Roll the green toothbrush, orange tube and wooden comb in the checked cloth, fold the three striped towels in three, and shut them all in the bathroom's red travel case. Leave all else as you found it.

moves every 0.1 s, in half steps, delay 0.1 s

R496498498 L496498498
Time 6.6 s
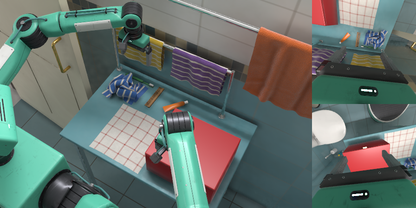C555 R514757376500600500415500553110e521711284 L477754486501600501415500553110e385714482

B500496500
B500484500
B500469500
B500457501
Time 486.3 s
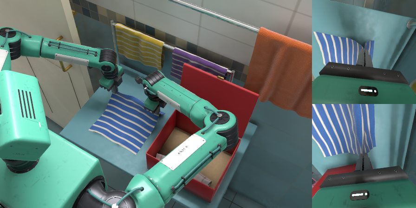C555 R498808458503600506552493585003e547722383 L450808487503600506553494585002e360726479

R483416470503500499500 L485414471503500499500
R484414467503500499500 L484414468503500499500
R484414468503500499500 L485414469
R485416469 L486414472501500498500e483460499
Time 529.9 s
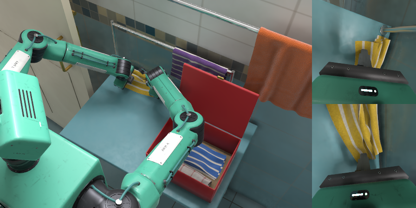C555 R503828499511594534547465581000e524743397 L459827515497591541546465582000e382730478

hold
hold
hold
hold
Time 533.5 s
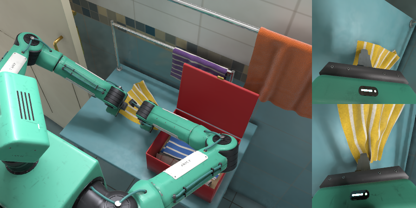C555 R494829456510593535546464581000e549742375 L454828479498591542546464581000e378733478

R488520473 L485518480
R490520478 L488516483
R494518484 L490516489
hold
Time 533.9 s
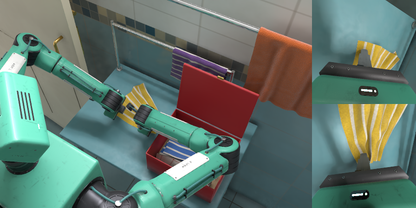C555 R492829452510593535546464581000e550743374 L452828475498591542546464581000e377734478

hold
R499510493495500502510 L492508494497500503510
R498502490493502501508 L492498494495500502508
R497492492490502502500 L492488494490502502500
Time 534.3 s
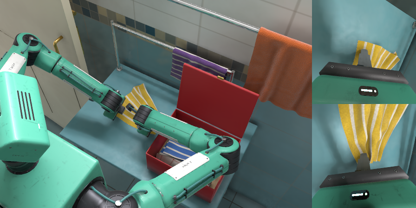C555 R492829451510593534546465582000e550743374 L451828474498591541546465581000e376733478

R494484493489502504504 L494480495488502501507
R493482497487502505500 L496480498485502500500
R490488498483502503506 L495488502480502500511
R487496501480504506500 L490496507476504500500
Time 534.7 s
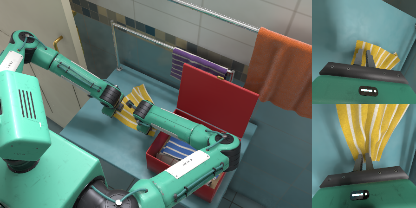C555 R491826450508596526548473584011e550741375 L450825474497594533548472583013e373731479

R483498503477506507505 L485500513471506500509
R483500503474506508500 L482500516470506499500
R484500502477504507500 L483500514470506498504
R489502500484502506500 L490502508477504498500
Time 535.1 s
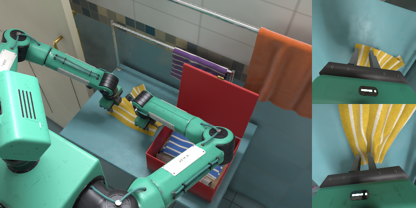C555 R488826451504599509552490585022e545740381 L448824476498599513551489585032e366730479

R494506499489500504500 L495506502485502500500e498504499
R497514497494500504500 L498512499493500501500
R499520497497500503503 L498518499496500500500
R501518498497500501500 L500518496
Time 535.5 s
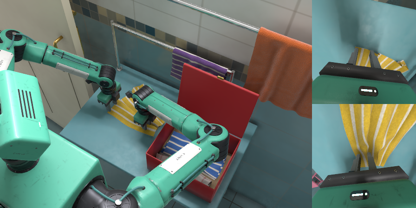C555 R486827451500600500553500585022e542742383 L446826478499600501553500585036e363730479

R499512497 L501512498
R499506497500500500497 L501506498
R500506496500500500490 L499502497
R500506496500500500505
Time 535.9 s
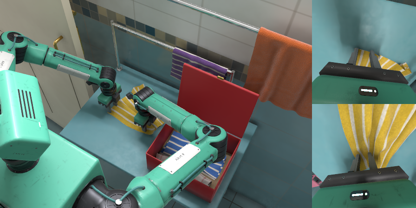C555 R486830451500600498553501585022e541743383 L446829478499600499553501585036e364732479

R502504496500500500509
hold
R501506498500500500497
R501504498500500500490
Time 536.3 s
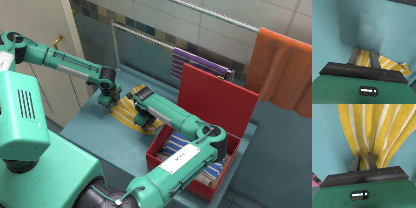C555 R486830451500600498553501585025e541743383 L446829478500600499553501585036e363732479

hold
R500506496499500502509
hold
hold
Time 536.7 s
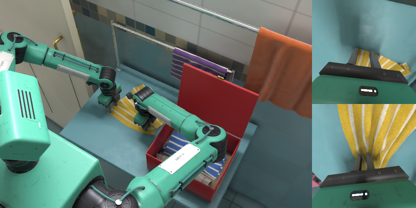C555 R486830451500600498553502585017e541743383 L446829478500600499553501585036e363732479

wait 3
R502504496 L499502497
R502504496500500500497 L499504497499500502493
L500504500
R503504499500500500497 L502504501499500502494
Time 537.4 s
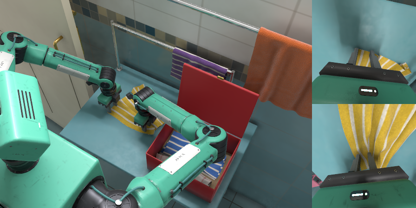C555 R486830451500600498553502585021e541743383 L446829478499600500553501585030e364732479

L502504501
R503506499500500500497 L501504503500500500495
R502504501 L503504503
R503504499500500500497 L503504503500500500494
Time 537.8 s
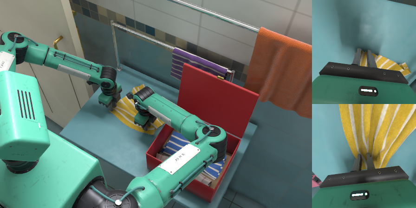C555 R486830451500600498553502585016e541743383 L446829479499600499553501585019e364732479

L503504503
R503504499500500500494 L501504503499500502494
R504504502500500500494 L502504505499500502494
R505504504500500500495 L504504506500500500495
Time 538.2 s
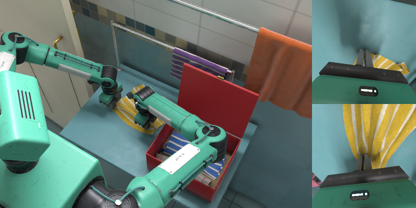C555 R487830452500600498553502585005e541743384 L447829480499600499553501585004e365733479

L502504505
R502504501
hold
hold
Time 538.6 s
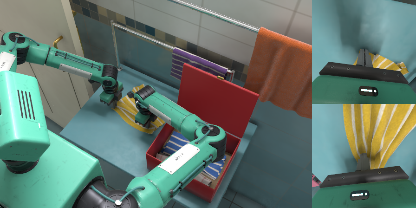C555 R487830453500600498553502585000e540743384 L448829481500600499553501585002e365733479

hold
R501494498502500501510
R501490498502500501509
R501484498503500499500
R499478497503500499505
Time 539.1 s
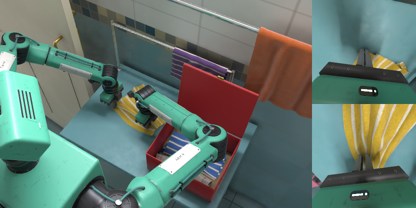C555 R487829453500600499553501585008e541743384 L448829481500600499553501585002e365733479

R501480498
R502488496502500501524
R503494493
R505498489500500500509
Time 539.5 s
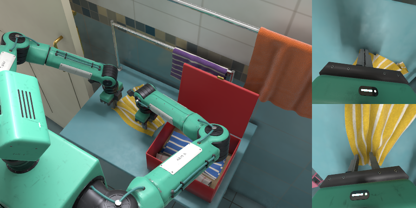C555 R487825452500600500553500585034e543741383 L448829481500600499553501585002e365733479

R504500486
R503500488
hold
hold
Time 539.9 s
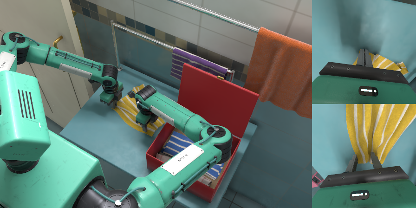C555 R488825450500600500553500585043e544741381 L448829481500600499553501585002e365733479

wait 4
R500500500
hold
hold
hold
R506498492500500500497
